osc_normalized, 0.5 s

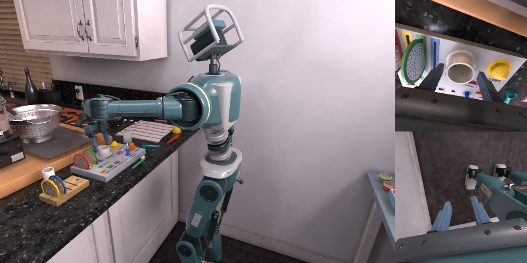R 3 -334 478, -8 26 -96, -21 94 28, 40. L 529 196 988, -20 -1 -98, 2 -100 1, 69. Base. Camera -352 1055 1529, 36 -86 -37, -92 -40 2

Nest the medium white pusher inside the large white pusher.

[0.000, 0.000, 0.000, 0.000, 0.000, 0.000, 0.27, 0.025, 0.005, 0.114, 0.000, 0.000, 0.000, -0.26, 0.000, 0.000, 0.000]
